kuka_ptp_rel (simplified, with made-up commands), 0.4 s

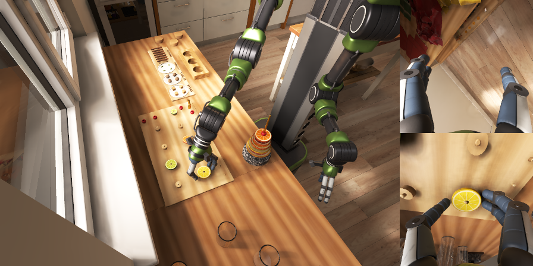R joints -32 60 29 -11 -49 -148, 729 187 870, -2 17 -98, -99 -13 0, 59, tips 0 -39 146, 12 37 147, -12 37 147. L joints 48 -14 115 -10 -112 -15, 289 478 717, 31 34 -89, -76 -47 -45, 126, tips 0 75 145, 12 -74 147, -12 -74 147. Torso joints 555. Base. Camera 959 524 1640, -33 -52 -79, -84 54 0

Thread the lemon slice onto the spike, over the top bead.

R: PTP_REL {A1 -0.03, A2 0.04, A3 -0.08, A4 -0.03, A5 0.03, A6 0.05}
R: GRIP(44.0)
R: SET_thumb({thumb_x 0.0, thumb_y 4.3, thumb_z 0.0})
R: SET_index({index_x 0.0, index_y -7.1, index_z 0.1})
R: SET_middle({middle_x 0.0, middle_y -6.2, middle_z 0.1})
